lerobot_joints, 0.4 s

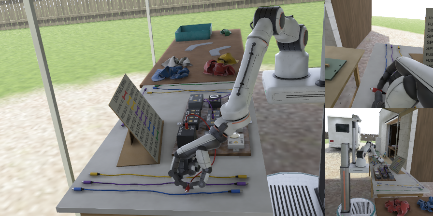R joints -67 62 70 -81 37 137, 481 733 28, 9 49 -86, 98 -18 0, 0, tips 24 52 154, 26 79 156, 9 64 89, -14 61 79, -31 59 72. Torso joints 586. Base. Camera 318 1668 687, 21 -91 -36, -98 -18 -11
{"j1.pos": -66.7, "j2.pos": 62.1, "j3.pos": 69.5, "j4.pos": -81.2, "j5.pos": 36.7, "j6.pos": 136.5, "grip.pos": 0, "thumb_x.pos": 24.3, "thumb_y.pos": 52.4, "thumb_z.pos": 153.8, "index_x.pos": 26.0, "index_y.pos": 79.0, "index_z.pos": 155.9, "middle_x.pos": 9.3, "middle_y.pos": 64.4, "middle_z.pos": 88.6, "ring_x.pos": -14.3, "ring_y.pos": 60.7, "ring_z.pos": 79.3, "little_x.pos": -31.2, "little_y.pos": 59.4, "little_z.pos": 71.9, "t1.pos": 586.4, "forward.pos": 0.0, "left.pos": 0.0, "turn_left.pos": 0.0}

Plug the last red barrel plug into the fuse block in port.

{"j1.pos": -66.5, "j2.pos": 61.2, "j3.pos": 70.4, "j4.pos": -80.9, "j5.pos": 36.2, "j6.pos": 135.4, "grip.pos": 0, "thumb_x.pos": 24.8, "thumb_y.pos": 55.9, "thumb_z.pos": 151.9, "index_x.pos": 26.7, "index_y.pos": 75.8, "index_z.pos": 154.2, "middle_x.pos": 9.3, "middle_y.pos": 63.8, "middle_z.pos": 88.6, "ring_x.pos": -14.6, "ring_y.pos": 61.1, "ring_z.pos": 79.2, "little_x.pos": -30.5, "little_y.pos": 59.4, "little_z.pos": 71.8, "t1.pos": 586.5, "forward.pos": 0.0, "left.pos": 0.0, "turn_left.pos": 0.0}
